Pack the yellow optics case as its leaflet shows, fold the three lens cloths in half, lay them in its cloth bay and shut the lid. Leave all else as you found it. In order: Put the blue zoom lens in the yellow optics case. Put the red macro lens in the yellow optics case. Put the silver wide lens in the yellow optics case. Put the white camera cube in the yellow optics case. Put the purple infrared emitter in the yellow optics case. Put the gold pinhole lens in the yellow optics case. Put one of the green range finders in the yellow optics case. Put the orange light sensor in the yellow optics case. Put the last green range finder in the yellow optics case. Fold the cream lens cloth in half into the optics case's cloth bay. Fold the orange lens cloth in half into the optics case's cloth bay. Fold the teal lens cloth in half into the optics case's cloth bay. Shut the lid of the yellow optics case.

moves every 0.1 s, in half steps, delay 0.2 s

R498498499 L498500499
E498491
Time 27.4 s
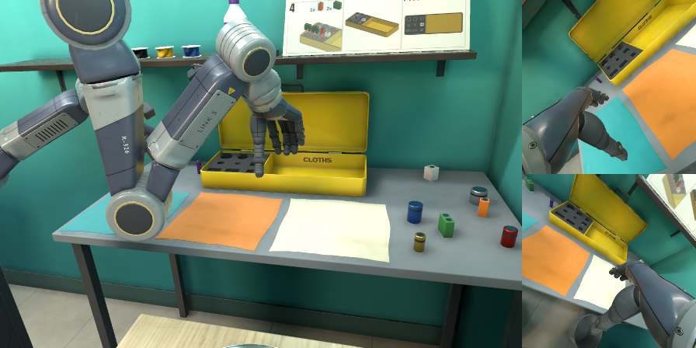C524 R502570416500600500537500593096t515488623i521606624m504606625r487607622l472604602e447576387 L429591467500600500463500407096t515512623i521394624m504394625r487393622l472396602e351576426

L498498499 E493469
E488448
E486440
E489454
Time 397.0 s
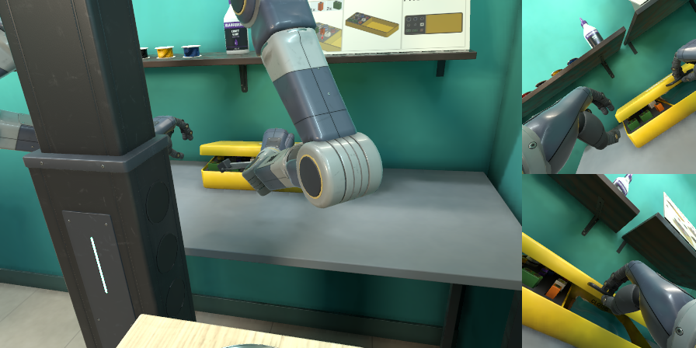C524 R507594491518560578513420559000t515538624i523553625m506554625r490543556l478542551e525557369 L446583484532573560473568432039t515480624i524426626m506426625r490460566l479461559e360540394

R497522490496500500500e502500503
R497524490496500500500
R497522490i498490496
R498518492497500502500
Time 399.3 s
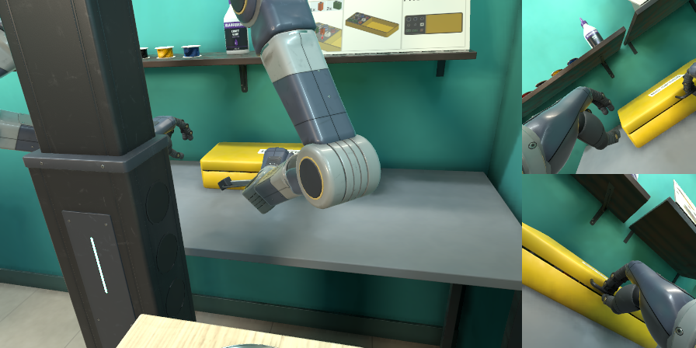C524 R506607489518564575514423563000t515540623i524553625m506553625r490543556l478542551e525559372 L445583484532573560473568432039t515480624i524426626m506426625r490460566l479461559e360540394

R499506498
R499506498
R498504497i497489495m499492496
R498504497t503514494
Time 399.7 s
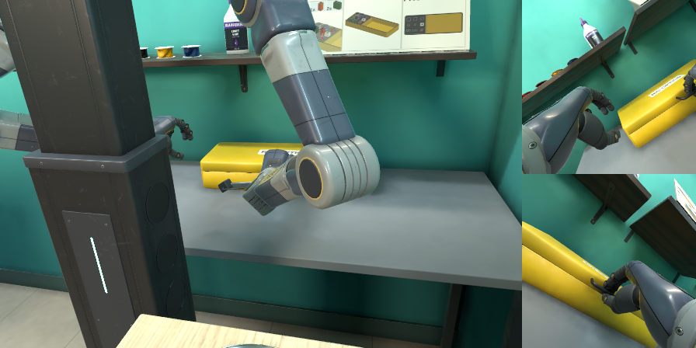C524 R506608489518564575514423563000t515542623i524553625m506553625r490543556l478542551e525559372 L445583484532573560473568432039t515480624i524426626m506426625r490460566l479461559e360540394

R499504498
hold
hold
R499500498500500500500
hold
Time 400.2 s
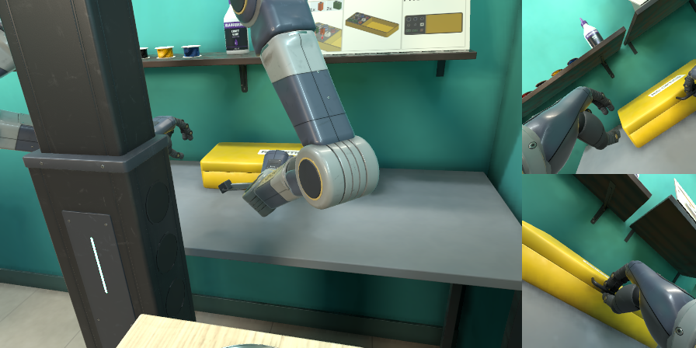C524 R506608489518564575515423562000t515543622i523553625m505552624r490543556l478542551e525559373 L445583484532573560473568432039t515480624i524426626m506426625r490460566l479461559e360540394

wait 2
Rt502511496i498490496m500494497
Rt501504499i499496499m500498499
Rt500499500i500501500m500501500
R499500498t500498500i500502500m500502500
Rt500497500i500503500m500503500
Rt500496500i500503500m500504500
Rt500495501i500505500m500506500r500499502l501498502
Rt500495501r500498506l500499503
Rt500496501m501503500l501498505
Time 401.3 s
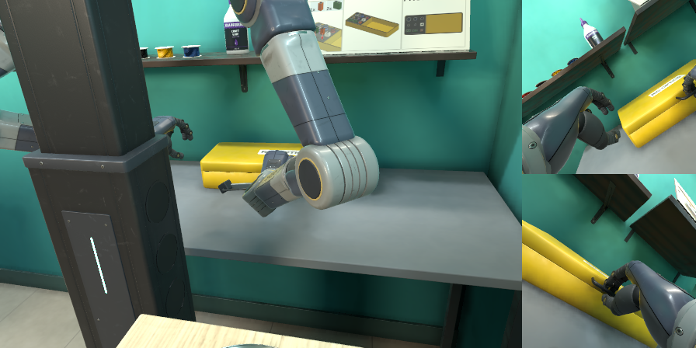C524 R506609489518564575514423563003t515539623i524557625m505557625r490543556l478542551e525559373 L445583484532573560473568432039t515480624i524426626m506426625r490460566l479461559e360540394

Rt500497501m501502501l500499504
Rt500498501r500500502
R499498498t500498500r500500502l500500502
R500496496t500497500i500502500m500502500r500500502
